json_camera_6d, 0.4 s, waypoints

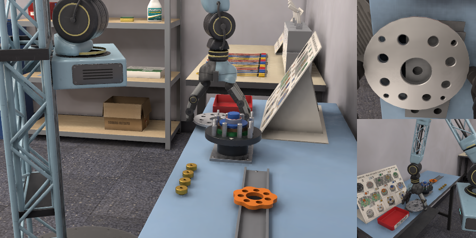R 118 -7 1423, 0 96 28, 98 5 -18, 141, tips 0 -83 177, 30 98 175, 0 81 180, -30 96 176. Camera 426, 0 -96 -28
{"arm": {"position": [0.118, -0.007, 1.423], "rotation": [0.187, -0.278, 0.942, 0.982, 0.053, -0.179], "gripper": 0.141, "thumb": [0.000, -0.083, 0.177], "index": [0.030, 0.098, 0.175], "middle": [0.000, 0.081, 0.180], "ring": [-0.030, 0.096, 0.176]}}

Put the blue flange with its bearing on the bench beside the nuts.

{"arm": {"position": [0.118, -0.041, 1.413], "rotation": [0.187, -0.278, 0.942, 0.982, 0.053, -0.179], "gripper": 0.151, "thumb": [0.000, -0.089, 0.176], "index": [0.030, 0.114, 0.165], "middle": [0.000, 0.086, 0.179], "ring": [-0.030, 0.112, 0.166]}}
